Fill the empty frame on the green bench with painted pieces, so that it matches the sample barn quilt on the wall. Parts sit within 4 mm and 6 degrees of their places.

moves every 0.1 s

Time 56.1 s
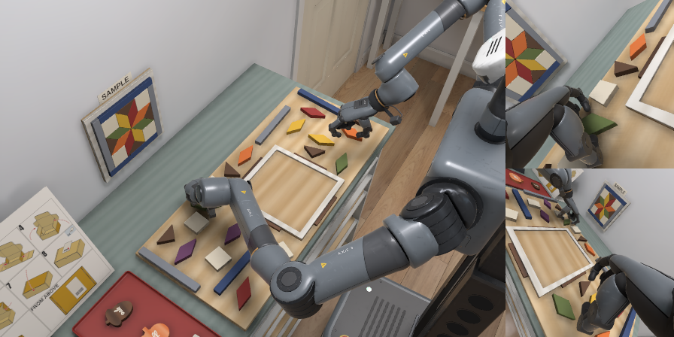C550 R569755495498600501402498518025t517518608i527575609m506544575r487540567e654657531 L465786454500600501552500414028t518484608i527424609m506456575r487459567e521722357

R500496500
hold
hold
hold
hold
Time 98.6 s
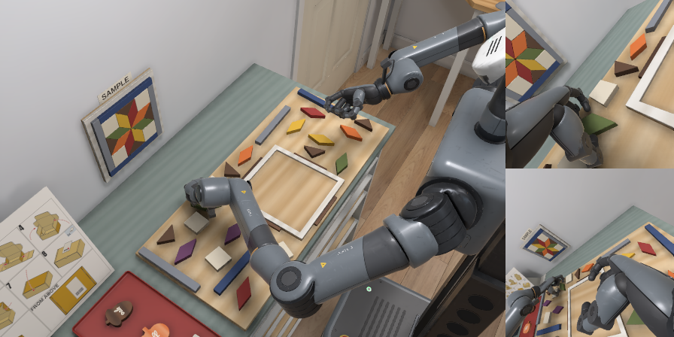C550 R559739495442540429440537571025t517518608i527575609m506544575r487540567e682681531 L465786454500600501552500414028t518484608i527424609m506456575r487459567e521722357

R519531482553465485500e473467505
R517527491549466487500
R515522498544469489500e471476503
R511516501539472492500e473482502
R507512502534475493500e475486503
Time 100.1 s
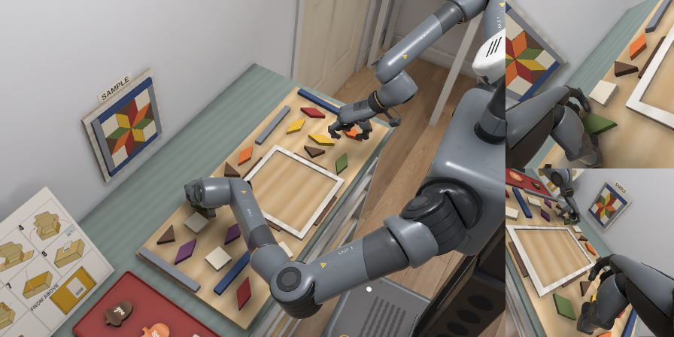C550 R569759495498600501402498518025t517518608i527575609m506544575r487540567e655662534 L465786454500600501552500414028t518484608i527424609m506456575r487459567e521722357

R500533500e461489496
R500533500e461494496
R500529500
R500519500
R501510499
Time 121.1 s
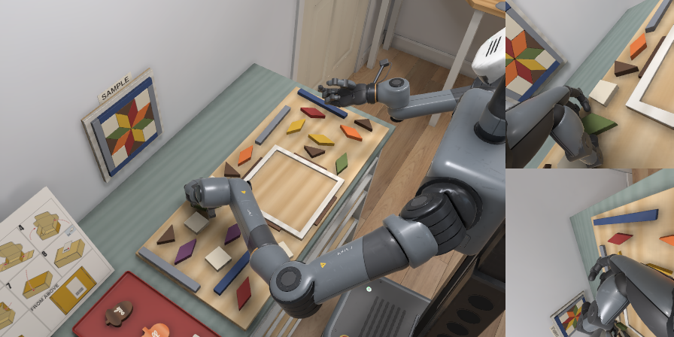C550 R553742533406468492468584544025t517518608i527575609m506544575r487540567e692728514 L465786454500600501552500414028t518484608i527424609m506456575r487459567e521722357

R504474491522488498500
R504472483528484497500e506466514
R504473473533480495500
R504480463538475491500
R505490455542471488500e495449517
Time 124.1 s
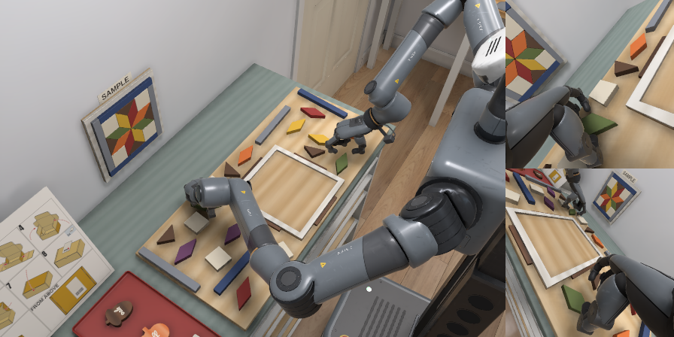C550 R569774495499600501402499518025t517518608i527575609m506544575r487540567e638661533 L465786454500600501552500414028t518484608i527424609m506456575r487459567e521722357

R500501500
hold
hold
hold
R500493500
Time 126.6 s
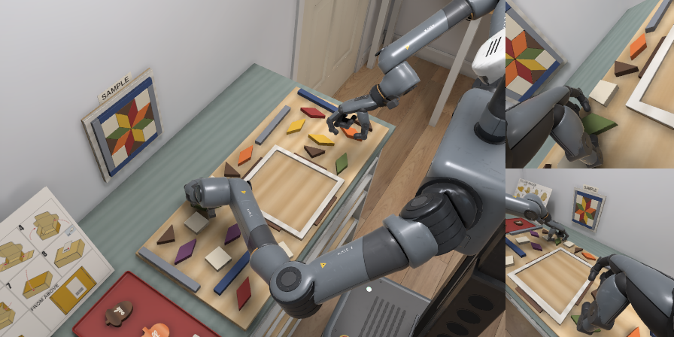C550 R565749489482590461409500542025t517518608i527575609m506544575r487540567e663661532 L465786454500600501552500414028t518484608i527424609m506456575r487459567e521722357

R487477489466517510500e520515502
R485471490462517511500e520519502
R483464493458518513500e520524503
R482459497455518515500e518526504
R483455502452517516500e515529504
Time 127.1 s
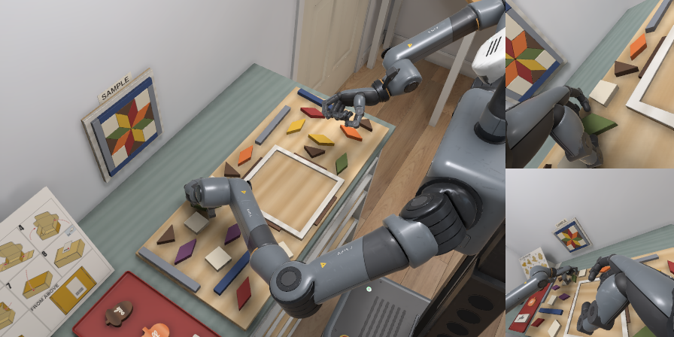C550 R555729484446534423424520562025t517518608i527575609m506544575r487540567e673671533 L465786454500600501552500414028t518484608i527424609m506456575r487459567e521722357

R484451509448517517500e513532505
R486450515446515517500e507537505
R490453522445514518500e504538506
R494459528444512518500e499541505
R497468532443511518500e494541506 Le500500500
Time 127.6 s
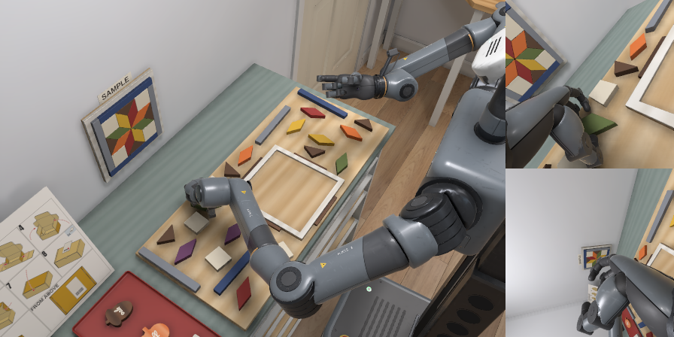C550 R549701496433443453426552542025t517518608i527575609m506544575r487540567e676689536 L465786455500600501552500414028t518484608i527424609m506456575r487459567e521722357

R500480534444509518500e489540506
R501491532445508517500e482538506
R501503528447507516500e477537506
R501513522450506514500e475534505
R501522516454505512500e471529503
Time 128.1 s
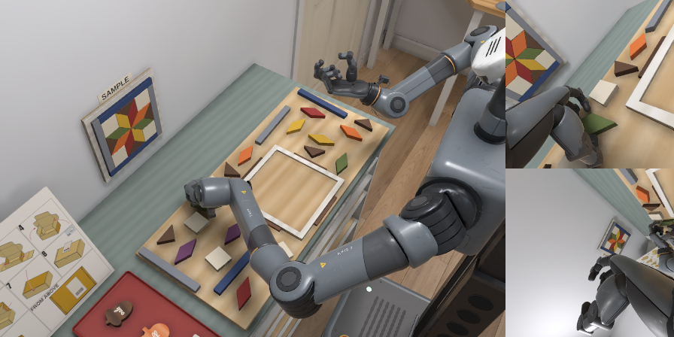C550 R550701514455418535412548500025t517518608i527575609m506544575r487540567e666709539 L465786455500600501552500414028t518484608i527424609m506456575r487459567e521722357

R500528509458505511500e469526503
R500532502462504509500e467522501
R501533496466504507500e467517501
R502533491471504505500e467514500
R503531488475504503500e468510499
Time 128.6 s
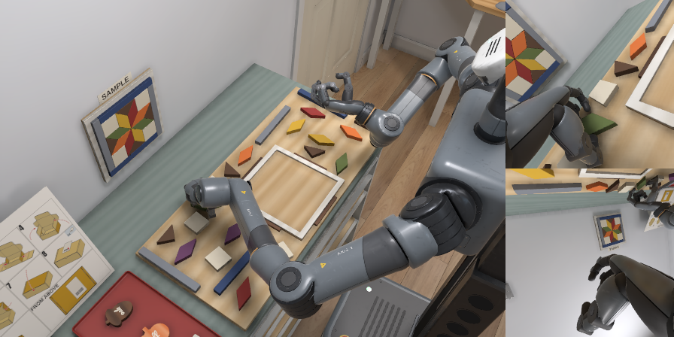C550 R551719514470450581406528483025t517518608i527575609m506544575r487540567e649719540 L465786454500600501552500414028t518484608i527424609m506456575r487459567e521722357

R504528487479504502500e470508498
R505524487483504502500e473506498
R505521488486504501500e476504498
R505517489489503501500e479502498
R505514491492502501500e483501498
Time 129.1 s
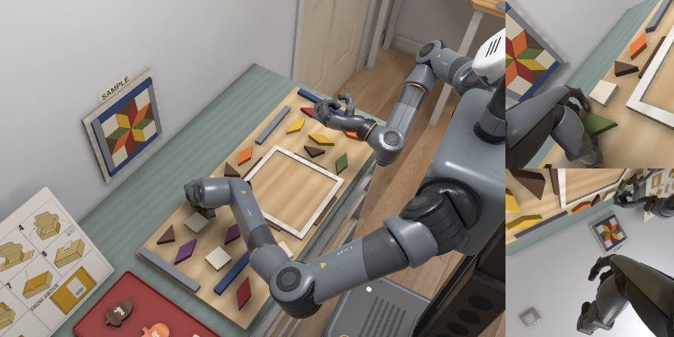C550 R554732508476472593404521482025t517518608i527575609m506544575r487540567e635722539 L465786454500600501552500414028t518484608i527424609m506456575r487459567e521722357

R505510493495502500500e487501498
R504506495497502500500e491501498
R502503497498501500500e495500499
hold
R500500500
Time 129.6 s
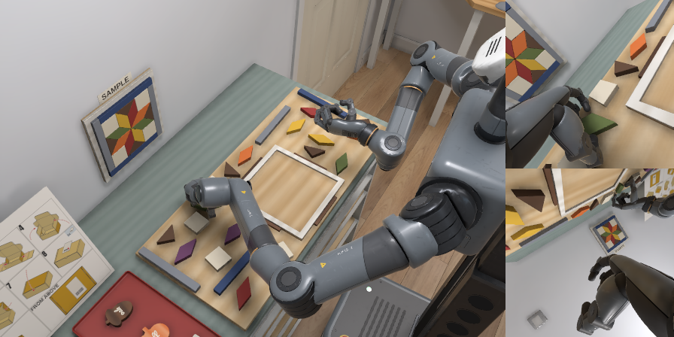C550 R555734506478476595403520483025t517518608i527575609m506544575r487540567e631722538 L465786454500600501552500414028t518484608i527424609m506456575r487459567e521722357

hold
hold
hold
R498501499499500500500
R495503496496499500500e492498500
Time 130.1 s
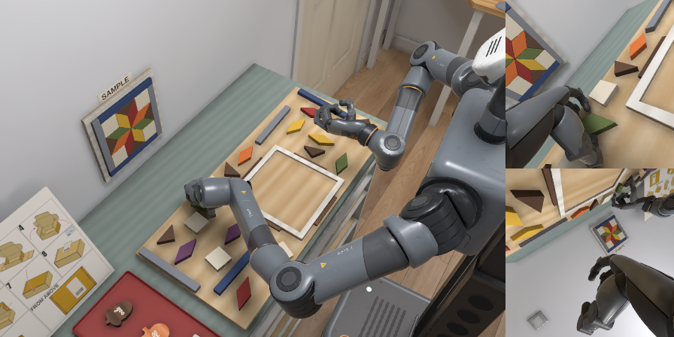C550 R555735506478477595403519482025t517518608i527575609m506544575r487540567e631722538 L465786454500600501552500414028t518484608i527424609m506456575r487459567e521722357

R491506492493498499500e484494500
R486509488490497498500e478491499
R483513484488496496500e472488498
R483515481487496495500e466483496
R483516479487497495500e462479494
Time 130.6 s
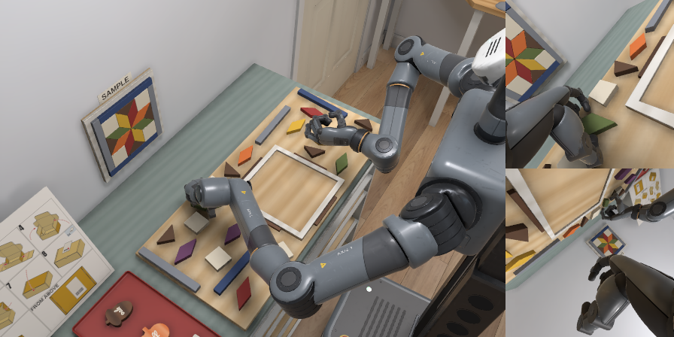C550 R547742498472498596406520473025t517518608i527575609m506544575r487540567e618717537 L465786454500600501552500414028t518484608i527424609m506456575r487459567e521722357

R485517478487498494500e459473491
R489517479489500492500e458468488
R493516484491502491500e460463485
R497515490494504492500e462460481
R501512496498506493500e465459478
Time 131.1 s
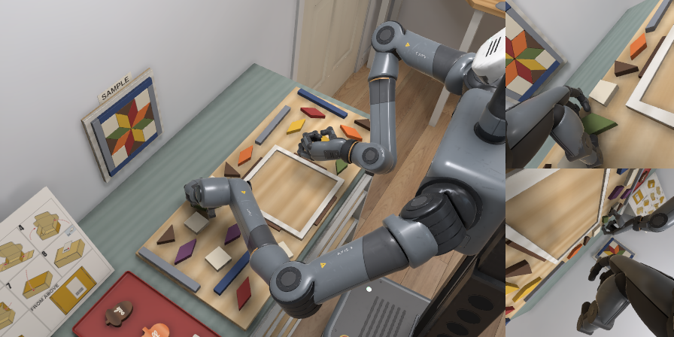C550 R542751490476515596408528473025t517518608i527575609m506544575r487540567e596699530 L465786454500600501552500414028t518484608i527424609m506456575r487459567e521722357

R504507504501508495500e470458476 Le500499499
R506502510503510497500e475458475
R506498514505511498500e480462475
R506494516506511500500e485466477
R506492517506509502500e490473480
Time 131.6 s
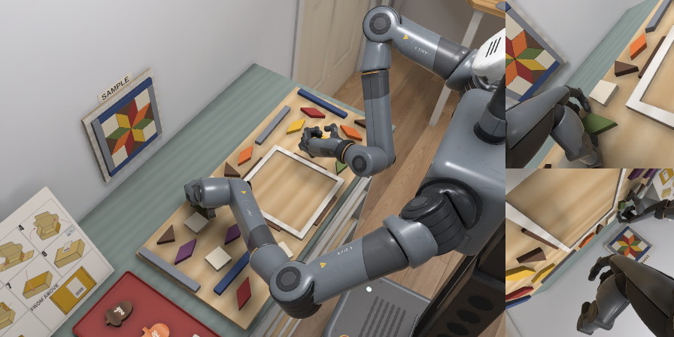C550 R546750497494507600405531492025t517518608i527575609m506544575r487540567e583678517 L465786454500600501552500414028t518484608i527424609m506456575r487459567e521722357

R505492514505508502500e493478484
R503494510504506501500e495484488
R501496506e498492493
R501498502501501500500e500497499
Re500500500
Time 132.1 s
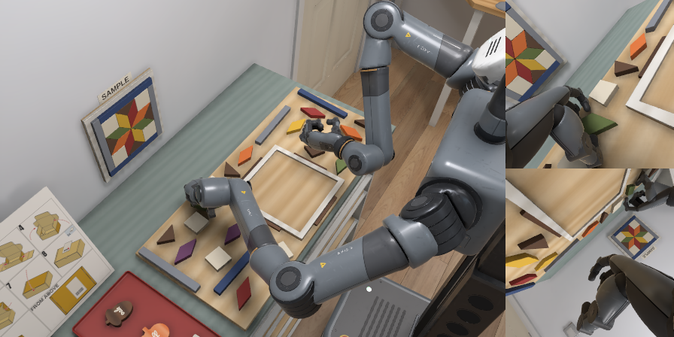C550 R547748501501501600405530500025t517518608i527575609m506544575r487540567e581671512 L465786454500600501552500414028t518484608i527424609m506456575r487459567e521721357

hold
R500500500
hold
R500502498499500499500
R499506493497499498500e500508503
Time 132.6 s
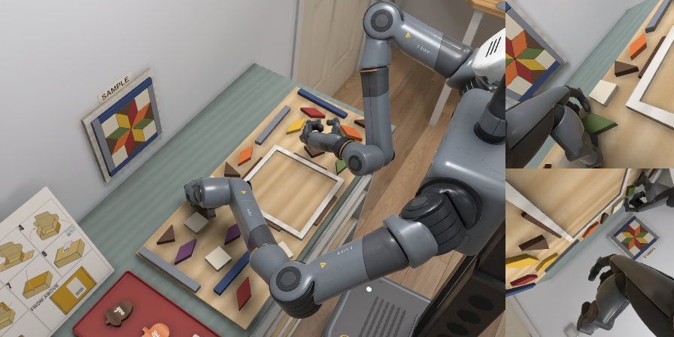C550 R547748500500502600405531500025t517518608i527575609m506544575r487540567e580671512 L465786454500600501552500414028t518484608i527424609m506456575r487459567e521722357

R499510486494498496500e502516510
R498514480490496494500e505524514
R497515476488495493500e507528517
R496515473487495492500e509535518
R495512474486494492500e513540520
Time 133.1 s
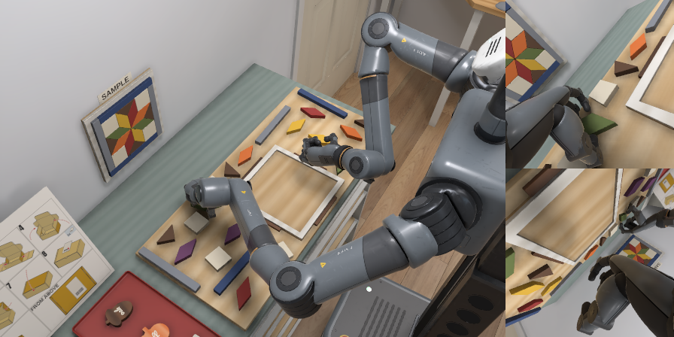C550 R545756489495520598409540488025t517518608i527575609m506544575r487540567e583685519 L465786454500600501552500414028t518484608i527424609m506456575r487459567e521722357

R493509478486494494500e519543521
R491505484486495496500e524546520
R490503492488496497500e527546517
R489500500490497498500e529541515
R490498508492498499500e531538512
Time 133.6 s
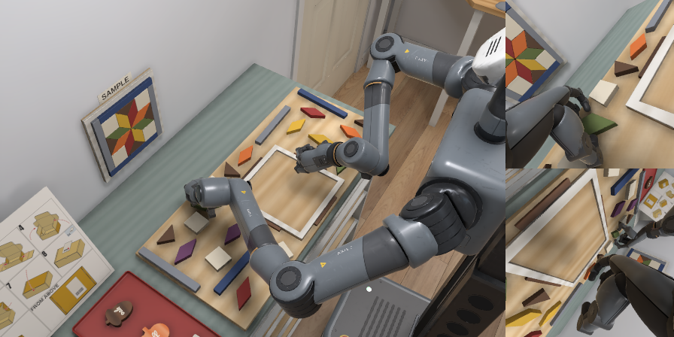C550 R540759482491545589415542470025t517518608i527575609m506544575r487540567e596708528 L465786454500600501552500414028t518484608i527424609m506456575r487459567e521721357

R492498515495499500500e532534510
R494499519497500500500e530529507
R497499519e525523505
R498499517e520517503
R499499512e514511502
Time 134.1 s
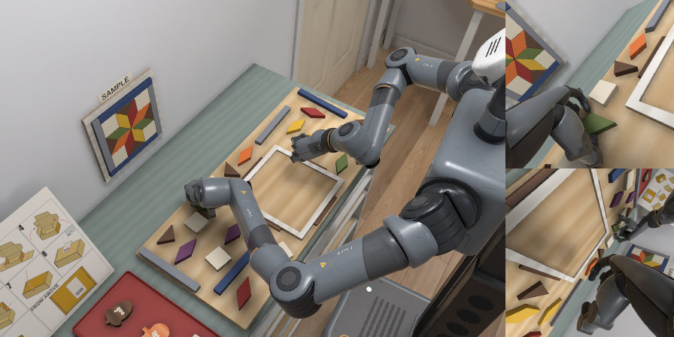C550 R537759492491549587415541468025t517518608i527575609m506544575r487540567e610723532 L465786455500600501552500414028t518484608i527424609m506456575r487459567e521722357

R500500507e509506501
Re503502500
R500500500500501500500
hold
hold
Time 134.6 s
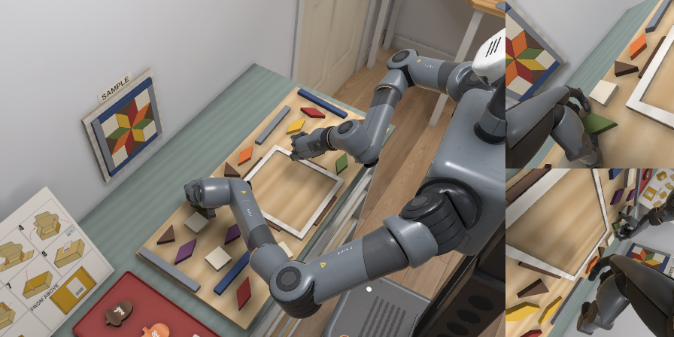C550 R537759493492549587415541469025t517518608i527575609m506544575r487540567e612724532 L465786454500600501552500414028t518484608i527424609m506456575r487459567e521722357

hold
R500500501500499501500
R499500504500498501500
R498499507500497501500e510502503
R496498510501495502500e516505504
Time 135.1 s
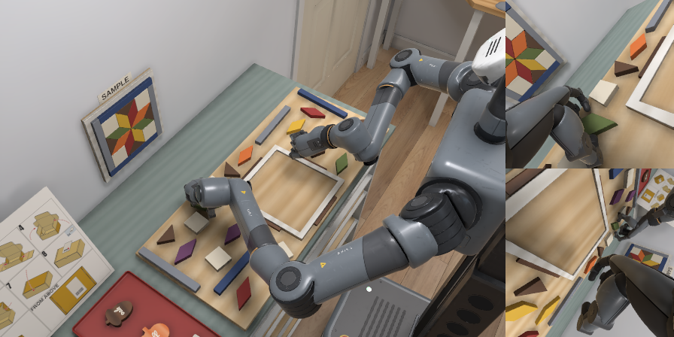C550 R536759495488549587415540466025t517518608i527575609m506544575r487540567e614724533 L465786454500600501552500414028t518484608i527424609m506456575r487459567e521721357

R496498514502493503500e521505506
R496497518503491504500e526502508
R496495521505490505500e531503508
R497492524508488505500e536503507
R499489526511486506500e540500507
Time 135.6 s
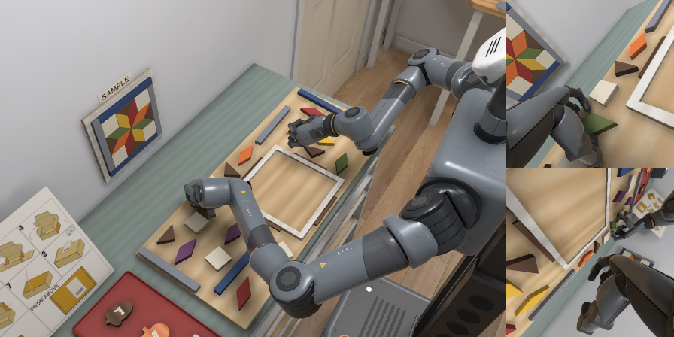C550 R534756506468539587420538454025t517518608i527575609m506544575r487540567e629726536 L465786454500600501552500414028t518484608i527424609m506456575r487459567e521721357

R502486527515484506500e544496507
R505484526520482505500e546492506
R508481523524479504500e548487504
R511479518529476503500e550482502
R513475513535474502500e550477500
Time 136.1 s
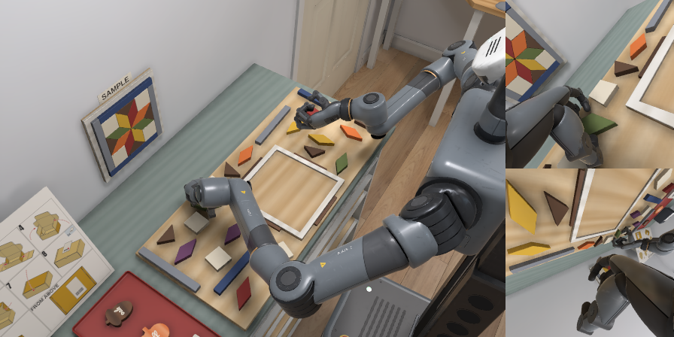C550 R537744517434500575437556445025t517518608i527575609m506544575r487540567e654720539 L465786455500600501552500414028t518484608i527424609m506456575r487459567e521721357

R511466510541474503500e544473498
R508458508546475504500e538470497
R508458501550475503500e533467496
R509465490553474500500e527466495
R511475479555473497500e520464495
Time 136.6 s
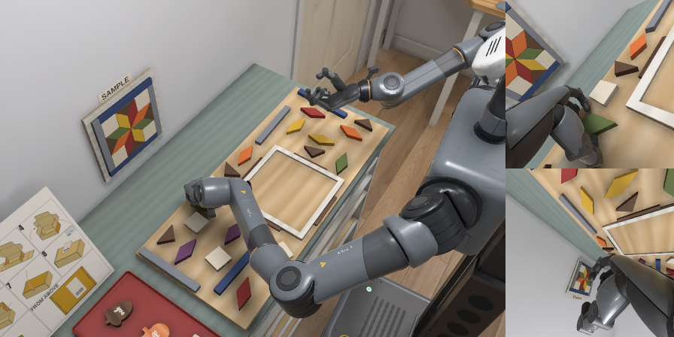C550 R541723515411457512456589487025t517518608i527575609m506544575r487540567e674703537 L465786455500600501552500414028t518484608i527424609m506456575r487459567e521721357

R512484472554473497500e515465496
R514492467552473498500e512469495
R515500466551473497500e508472495
R517509467550473496500
R519517469549472495500
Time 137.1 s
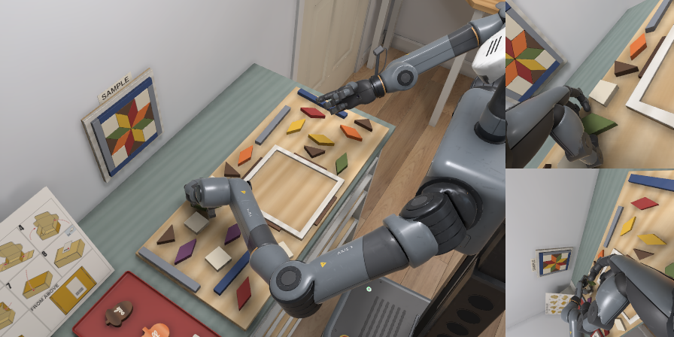C550 R550724495422492438453574549025t517518608i527575609m506544575r487540567e679685534 L465786454500600501552500414028t518484608i527424609m506456575r487459567e521721357

R521524473548472494500
R522528479547471493500
R522530485545471493500
R521529492543472494500
R519527498540473494500e483477499
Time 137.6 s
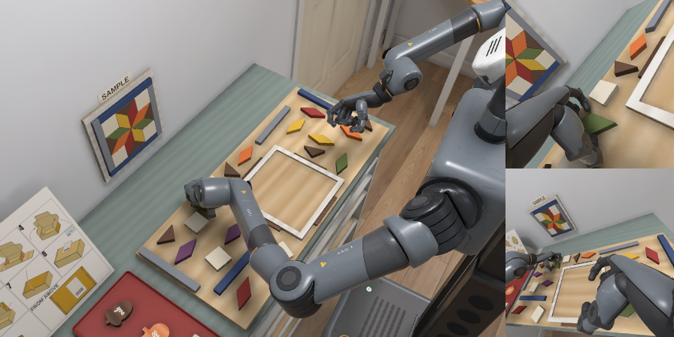C550 R562742486463561430429530563025t517518608i527575609m506544575r487540567e674673533 L465786455500600501552500414028t518484608i527424609m506456575r487459567e521721357

R516525502537475494500e481480500
R513520504535476495500e482485500
R511518507534476495500e481487501
R507512508530479496500e482490501
R503508509525483497500e485493501
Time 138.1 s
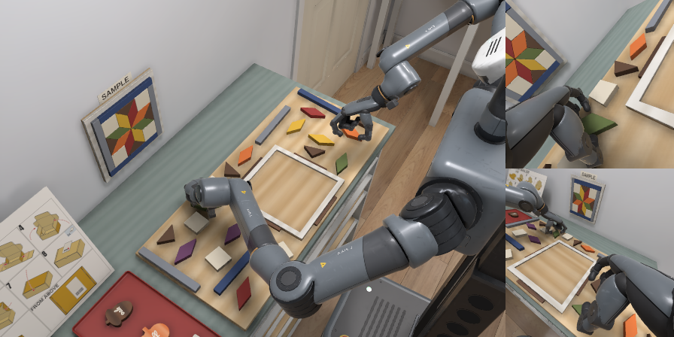C550 R569752491493595469408506540025t517518608i527575609m506544575r487540567e665665533 L465786454500600501552500414028t518484608i527424609m506456575r487459567e521721357

R501506508522485498500e486495501
R500503506518487499500e488496501
R499502505515489499500e490497501
R498501505512491500500e491498500
R498500503509494500500e494500501
